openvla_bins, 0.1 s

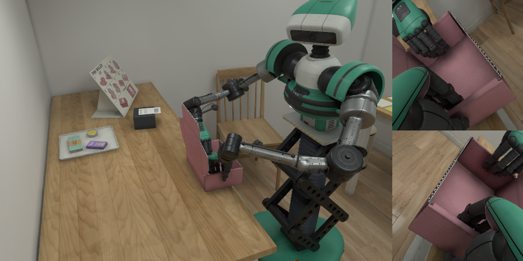R 39 98 1365, 5 90 43, 33 40 -86, 34, tips 15 26 124, 21 75 125, 4 76 125, -13 74 121, -28 74 109. L 101 170 1165, 2 88 47, 30 45 -84, 3, tips 15 -35 124, 21 -53 126, 5 -54 125, -12 -54 120, -27 -52 109. Base. Camera 1605, -2 -88 -47

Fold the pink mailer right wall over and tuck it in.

128 128 129 128 128 128 70 128 130 127 128 126 127 128 126 128 128 128 128 128 126 128 128 128 128 128 128 128 0 128 128 128 128 128 128 128 128 128 128 128 128 128 128 128 128 128 128
